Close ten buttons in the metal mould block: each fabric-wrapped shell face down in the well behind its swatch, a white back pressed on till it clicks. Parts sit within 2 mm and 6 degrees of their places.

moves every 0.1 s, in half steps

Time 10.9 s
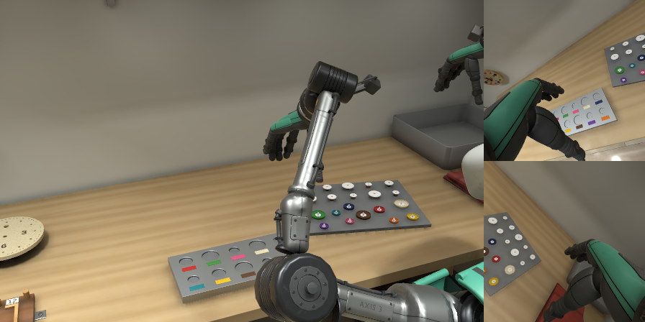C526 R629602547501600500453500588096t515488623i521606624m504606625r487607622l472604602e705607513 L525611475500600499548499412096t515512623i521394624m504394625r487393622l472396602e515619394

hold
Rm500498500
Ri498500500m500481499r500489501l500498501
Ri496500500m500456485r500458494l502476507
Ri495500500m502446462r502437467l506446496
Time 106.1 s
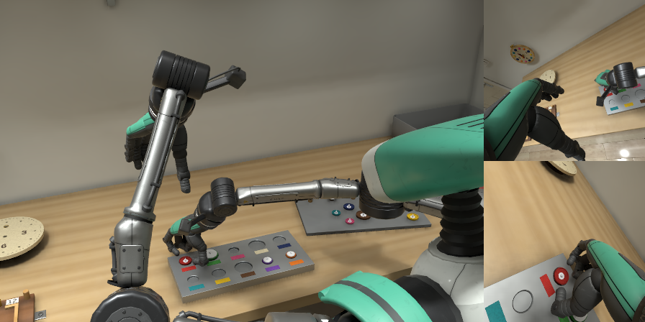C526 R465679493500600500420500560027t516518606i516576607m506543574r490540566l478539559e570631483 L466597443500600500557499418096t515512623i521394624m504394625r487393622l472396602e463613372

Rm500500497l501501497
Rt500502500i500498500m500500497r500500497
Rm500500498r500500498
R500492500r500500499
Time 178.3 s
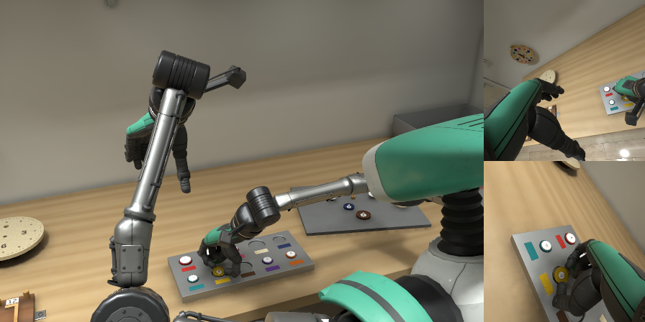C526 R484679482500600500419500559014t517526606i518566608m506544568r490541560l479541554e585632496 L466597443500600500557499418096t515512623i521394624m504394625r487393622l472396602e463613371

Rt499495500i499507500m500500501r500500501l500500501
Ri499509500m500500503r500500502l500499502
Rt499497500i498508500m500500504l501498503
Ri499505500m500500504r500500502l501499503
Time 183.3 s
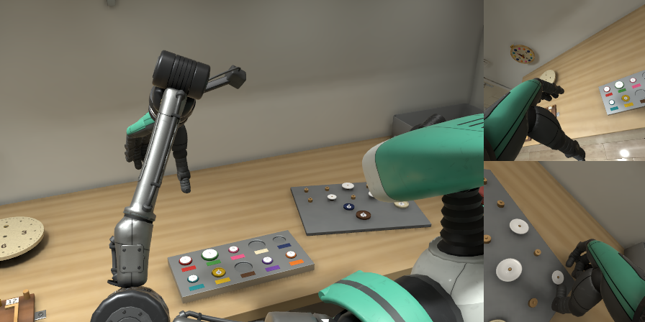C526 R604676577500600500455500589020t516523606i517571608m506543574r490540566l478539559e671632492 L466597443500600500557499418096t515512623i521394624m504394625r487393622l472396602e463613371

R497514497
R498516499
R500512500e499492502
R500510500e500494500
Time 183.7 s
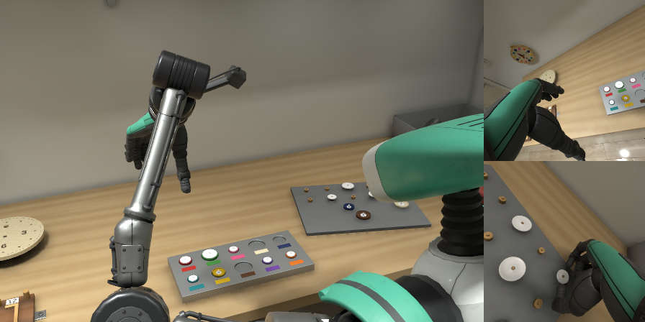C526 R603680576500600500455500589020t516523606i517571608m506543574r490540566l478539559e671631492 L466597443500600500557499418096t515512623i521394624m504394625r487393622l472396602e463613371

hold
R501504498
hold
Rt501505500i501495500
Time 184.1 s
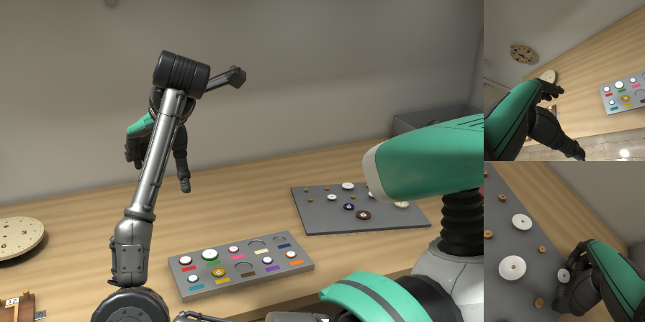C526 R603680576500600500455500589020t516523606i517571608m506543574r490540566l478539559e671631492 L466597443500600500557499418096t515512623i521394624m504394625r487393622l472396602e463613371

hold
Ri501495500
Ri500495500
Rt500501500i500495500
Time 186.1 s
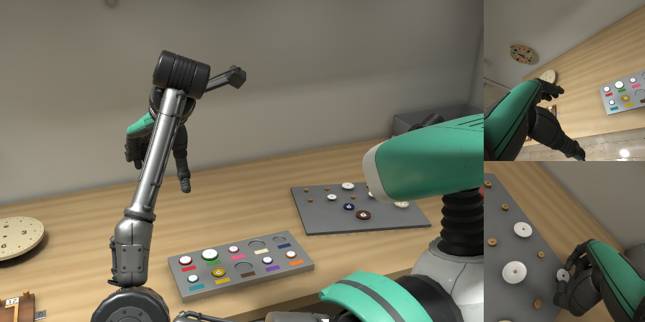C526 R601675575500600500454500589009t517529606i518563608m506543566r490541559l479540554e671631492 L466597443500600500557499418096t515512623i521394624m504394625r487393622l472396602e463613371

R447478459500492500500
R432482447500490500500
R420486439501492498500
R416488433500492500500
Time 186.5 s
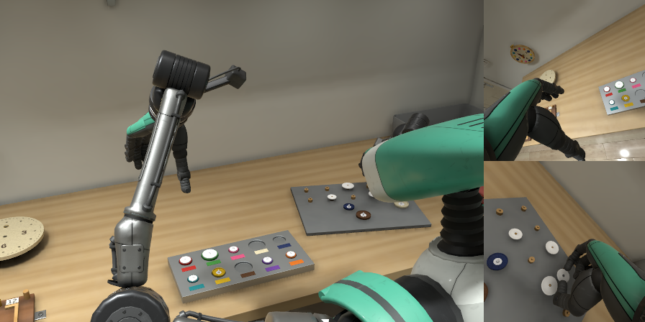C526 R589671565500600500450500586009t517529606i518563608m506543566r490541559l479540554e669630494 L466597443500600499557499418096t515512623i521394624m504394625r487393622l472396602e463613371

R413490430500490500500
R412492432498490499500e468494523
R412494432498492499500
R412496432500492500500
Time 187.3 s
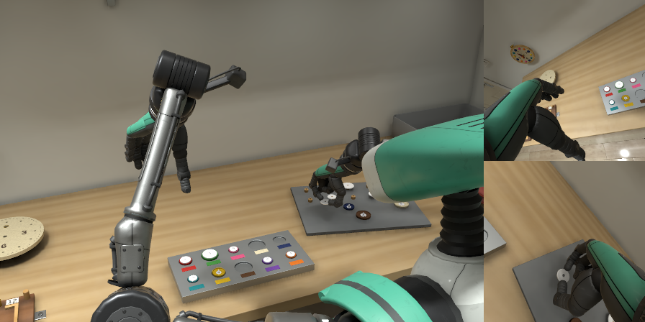C526 R548669533500600500438500578009t517529606i518563608m506543566r490541559l479540554e650630504 L466597443500600500557499418096t515512623i521394624m504394625r487393622l472396602e463613372

R412500432500492500500
R412500432498490499500e421492518
R412500432500490500500
R413500430499492502500
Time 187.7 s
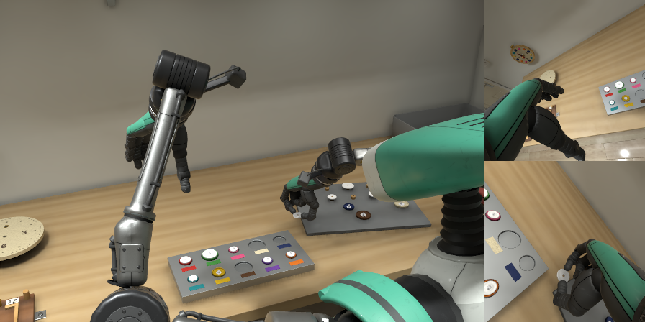C526 R529669518500600500433500574009t517529606i518563608m506543566r490541559l479540554e633629508 L466597443500600500557500418096t515512623i521394624m504394625r487393622l472396602e463613371

R415504431499492502500
R412502432500490500500
R412504432500490500500
R412504432500492500500
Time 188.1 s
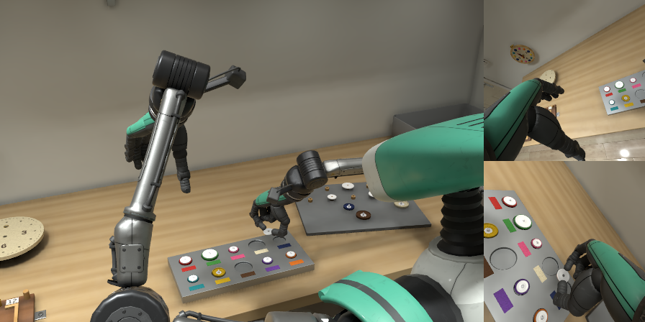C526 R510670503501600500428501569009t517529606i518563608m506543566r490541559l479540554e613629507 L466597443500600499557499418096t515512623i521394624m504394625r487393622l472396602e463613371

R415506431499492502500
R414506432501490503500
R419510436502490501500
R428512442500492500500
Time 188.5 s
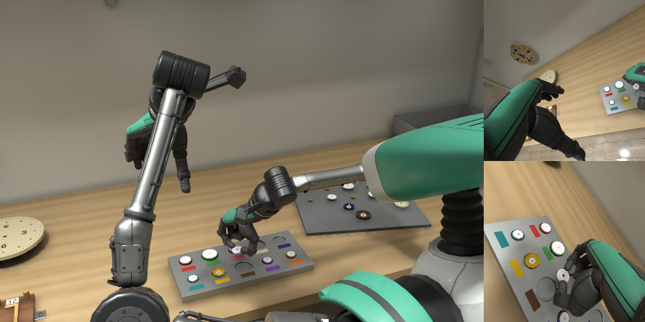C526 R492672489501600500423500564009t517529606i518563608m506543566r490541559l479540554e594629501 L466597443500600499557499418096t515512623i521394624m504394625r487393622l472396602e463613371

R441512453499492502500
R455512465499492502500
R472512477499494502500
R485512488502494501500
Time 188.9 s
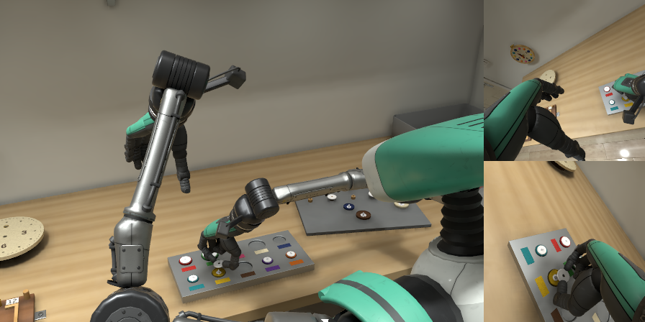C526 R484675482500600500420500560009t517529606i518563608m506543566r490541559l479540554e584630496 L466597443500600500557499418096t515512623i521394624m504394625r487393622l472396602e463613371

R493508495502496501500
hold
hold
hold
R503502497
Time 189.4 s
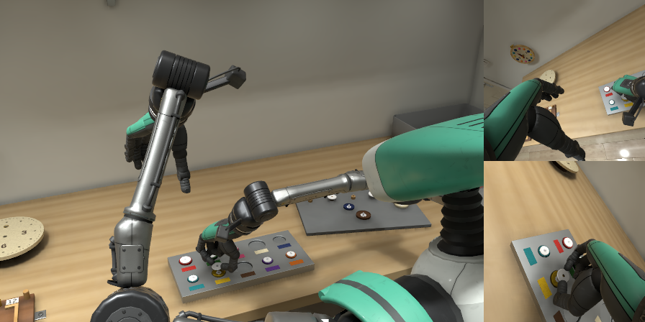C526 R483676481500600500419500559009t517529606i518563608m506543566r490541559l479540554e584630495 L466597443500600500557499418096t515512623i521394624m504394625r487393622l472396602e463613371

R503504497
R503508499
R503508499
R501508498
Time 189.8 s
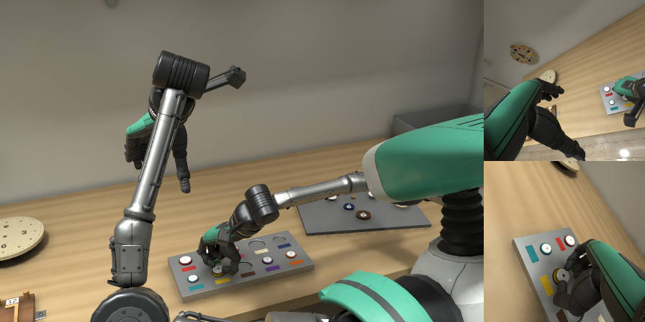C526 R484677481500600500419500559009t517529606i518563608m506543566r490541559l479540554e584631496 L466597443500600500557499418096t515512623i521394624m504394625r487393622l472396602e463613371

R500508500
Rt500501500i501495498m500501500l500500499
hold
hold
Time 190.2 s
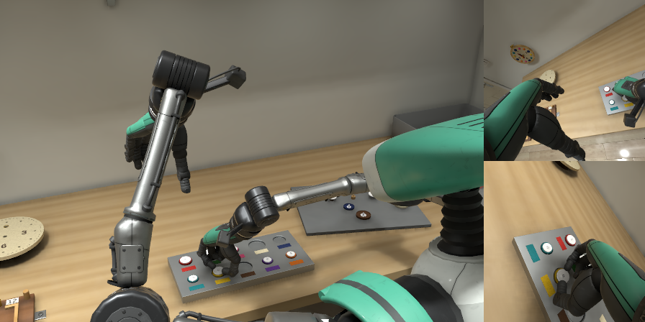C526 R484678481500600500419500559010t518529607i518563608m506544566r490541559l479540553e584632496 L466597443500600500557499418096t515512623i521394624m504394625r487393622l472396602e463613371

Rt500501499i501498499
Rt500500499i500501500m500499500l500500501
Rt500499499
Rt499498500i499502500
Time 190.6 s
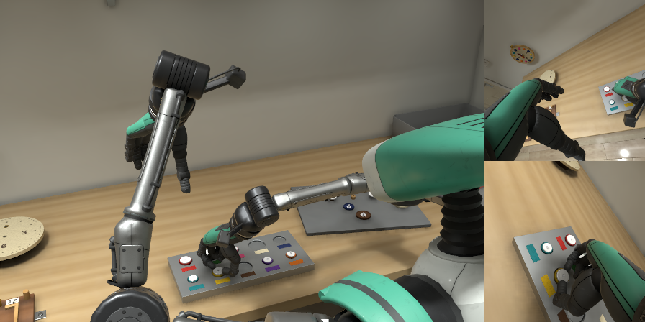C526 R484678481500600500419500559011t518528606i518564608m506544566r490541559l478540554e584632496 L466597443500600500557499418096t515512623i521394624m504394625r487393622l472396602e463613371

Rt499497500i499503500
Rt499497500i499504500
Rt500498500i499504500m500500502r500500501l500500501
Rt501500500i500502500m500500504r500499504l500500502
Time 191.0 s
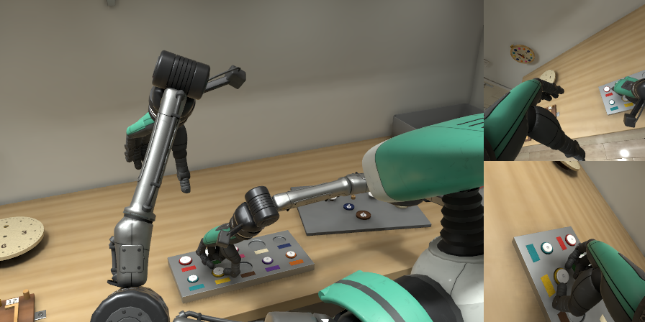C526 R484678481500600500419500559016t517525606i517568608m506543568r490541560l478540555e584632496 L466597443500600500557499418096t515512623i521394624m504394625r487393622l472396602e463613371

R501498498t500502500i500498499m500500507r500499506l501499505
R499494497t500506498i501492497m500500504r500500504l501499503
R498492499t500505500i500495500m500500504r500500503l500499503
R500494500i500496501
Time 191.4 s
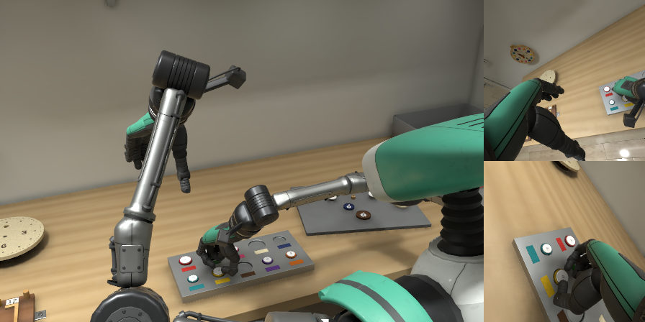C526 R483678481500600500419500559008t517530606i518563607m506543574r490540566l479539559e584631495 L466597443500600500557499418096t515512623i521394624m504394625r487393622l472396602e463613371

R500496500i500497501l500500501
Rt500501500
R501502498t500503500
R501508498t501502499i501497499m500501500
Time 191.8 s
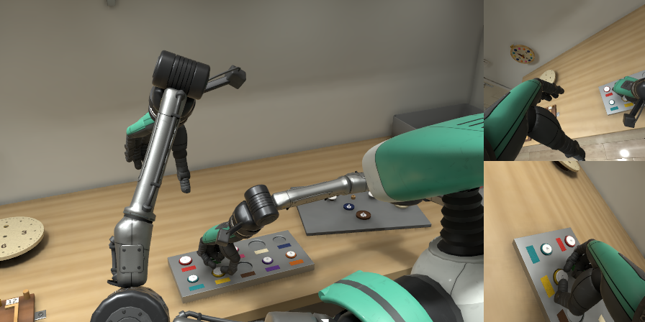C526 R483678481500600500419500559004t517532606i518560608m506543574r490540566l479539560e584631495 L466597443500600500557499418096t515512623i521394624m504394625r487393622l472396602e463613371

R500516500t501509496i502491496m500500498r500500498l500500498
R500520500t500501500i500499500m500501500r499500500l501500500
R502526501t500504499i500497499m500500498r500500499l500500499
R502532501t501504500i500497500m500500497r500500497l500500497
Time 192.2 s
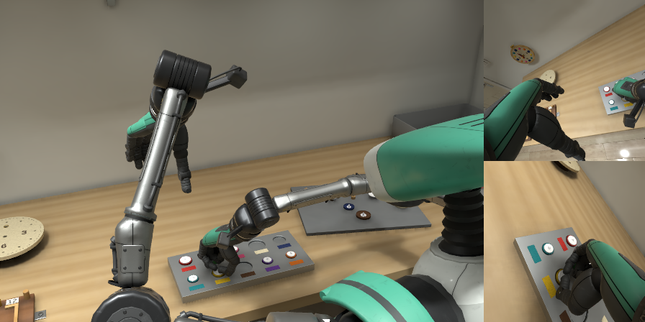C526 R483679481499600501419499559000t517537603i519555604m506544573r490540565l479539559e584632495 L467597442500600500557500418096t515512623i521394624m504394625r487393622l472396602e463613371

R502538501t501501502i500499502l500500497
R502540501t501499503i500500503m500500497r500500497
R503542503t501497504i499503504m500500497r500500497l501501498
Rt501495504i499504504m500500499r500501499l500501499
Rm500500501r500501501l500500501
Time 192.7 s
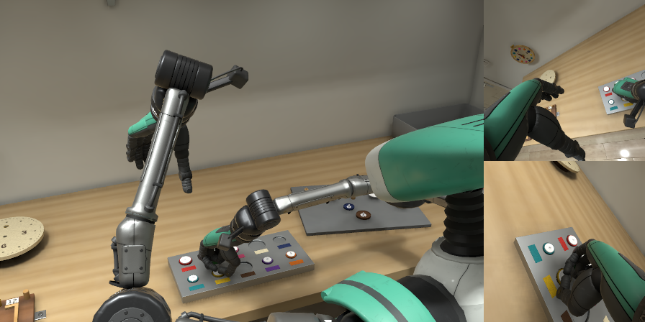C526 R483679481498600501419498559000t517538602i520554603m506544569r490540561l479540555e584633495 L467597442500600500557500418096t515512623i521394624m504394625r487393622l472396602e463613371

Rt501496505m500500502r500500503l500499502
Rt501499504i499502504r500500502
R504534501t500499502i499501502r499500500
R503524503t500499500i500499500m500500499r500500498l500501499
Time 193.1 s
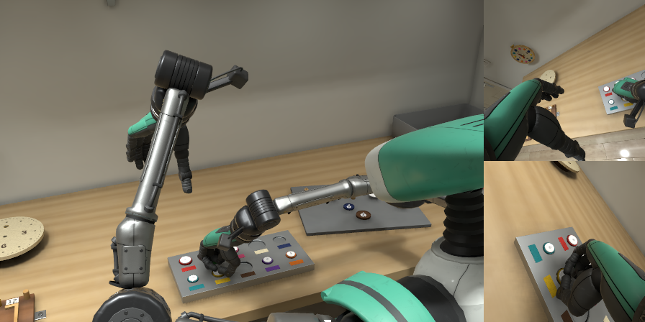C526 R483680480498600501419498559000t517538601i520555602m507544570r490540563l479539557e584633495 L467597442500600500557500418096t515512623i521394624m504394625r487393622l472396602e463613371

R503512503t500498500i500501500
R503498503t500497501i500502501
R502484501t500499501i500501501
R502474501t500498501i500502501
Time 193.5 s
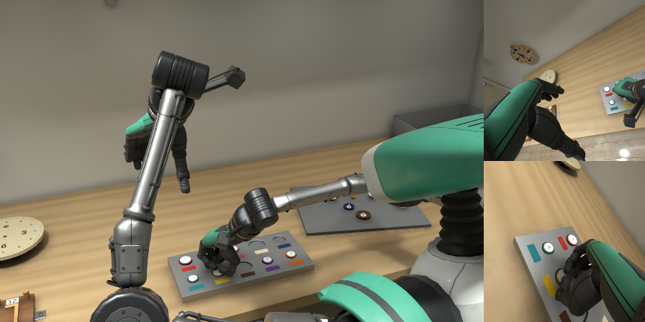C526 R483679481500600500419500559000t517535601i520556602m507544569r490540561l478540556e584632496 L466597443500600499557499418096t515512623i521394624m504394625r487393622l472396602e463613371

R511470504t499491504i498509503m500500502r500500502l500500501
R525472513500502500500t499485504i497516504m500500503l501499502
R546476525500504500500t498486504i497518504m500500504r500500503l501499503
R567482537500504500500t499490502
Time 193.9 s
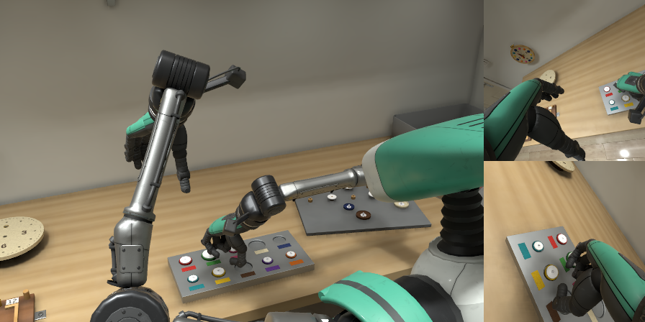C526 R489673484500600501420500560020t516522605i517571606m507543572r491540564l479539558e589629499 L466597443500600500557500418096t515512623i521394624m504394625r487393622l472396602e463613371

R582486545498504499500i499506501r500500502l500500502
R590488550498506499500
R596490552500506500500
R598492553501506498500
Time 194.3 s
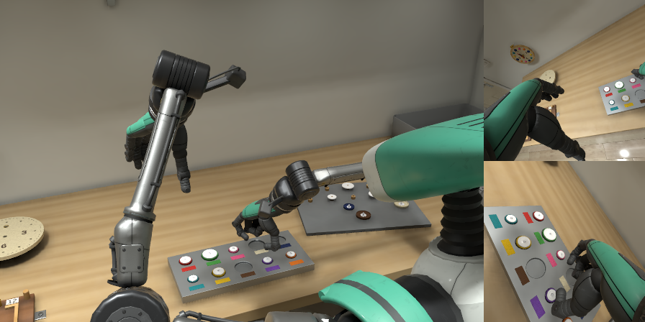C526 R507670494499600500423499563028t515517606i516577607m507544574r491540565l479539560e608628506 L466597443500600500557499418096t515512623i521394624m504394625r487393622l472396602e463613371

R598496553499506497500
R597496555
R595498554500504500500
R596498552500506500500
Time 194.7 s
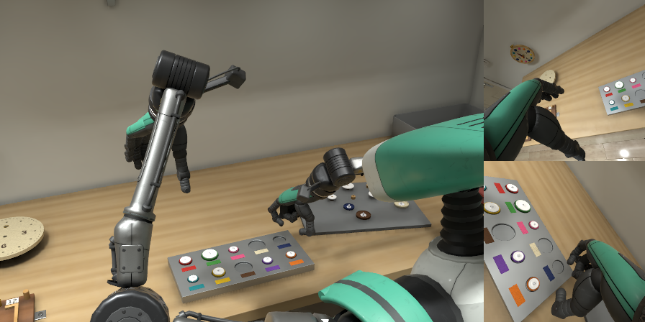C526 R528669506499600500425499566028t515517606i516577607m507544574r491540565l479539560e630629508 L466597443500600500557499418096t515512623i521394624m504394625r487393622l472396602e463613371

R596500552499506497500
R596500552499506497500
R595500554500506500500
R598502553500506500500
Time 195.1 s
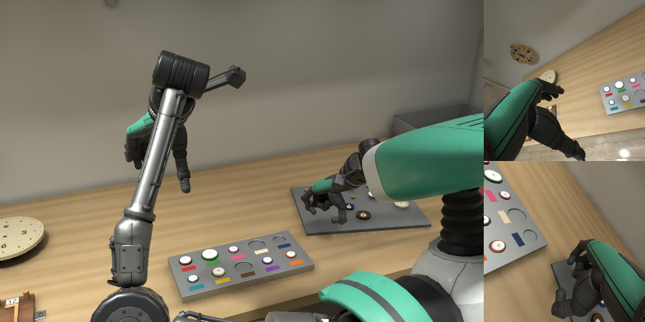C526 R549669518499600500428500570028t515517606i516577607m507544574r491540565l479539560e652630503 L466597443500600500557499418096t515512623i521394624m504394625r487393622l472396602e463613371

R596502552501504498500
R596504552501504498500
R595504554500506500500
R595506554500506500500
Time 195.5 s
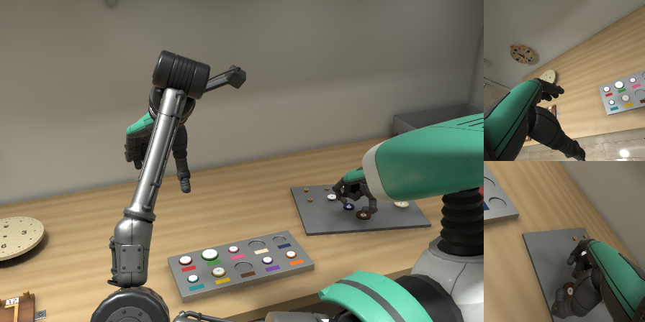C526 R567670528500600500430500572028t515517606i516577607m507544574r491540565l479539560e670630493 L466597443500600500557499418096t515512623i521394624m504394625r487393622l472396602e463613371

R596508552500506500500
R596508552500506500500
R592510551501506498500
R585512548501504498500
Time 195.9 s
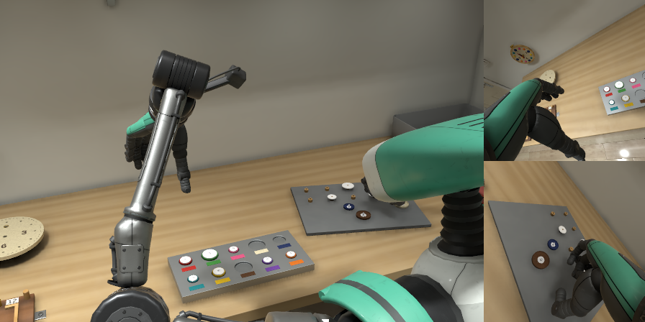C526 R590672541500600500434500575028t515517606i516577607m507544574r491540565l479539560e681629483 L466597443500600500557499418096t515512623i521394624m504394625r487393622l472396602e463613371

R573516539500504500500
R559518532500506500500
R541518521500506500500t501499500
R523516513500504500500
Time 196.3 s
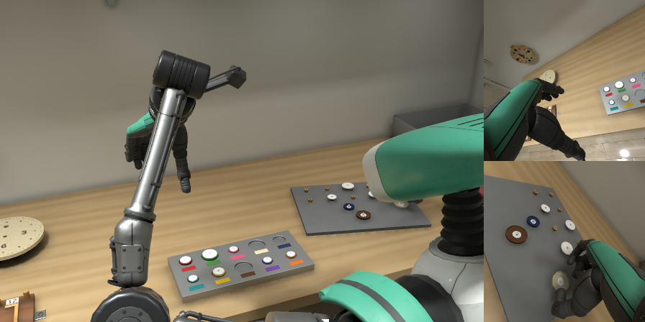C526 R603675548500600500436500577028t516517607i516577607m507544574r491540565l479539560e685628477 L466597443500600500557499418096t515512623i521394624m504394625r487393622l472396602e463613371

R511510506
R504504501
hold
hold
